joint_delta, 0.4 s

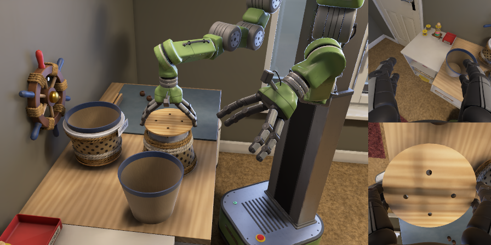R joints -27 35 55 9 43 -123 93, 591 66 977, 0 0 -100, 92 -40 0, 126, tips 18 -90 135, 18 91 136, -18 91 136, -18 -91 135. L joints 44 -9 86 57 69 -111 96, 560 471 1176, 79 0 -62, 0 -100 0, 126, tips 18 74 147, 18 -74 147, -18 -74 147, -18 74 147. Torso joints 730. Base. Camera 933 1034 1613, -32 -79 -53, -93 37 2

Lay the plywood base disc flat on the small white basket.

R508465516520495515479500t500506503i500492504m500488506r500513507 B500500500
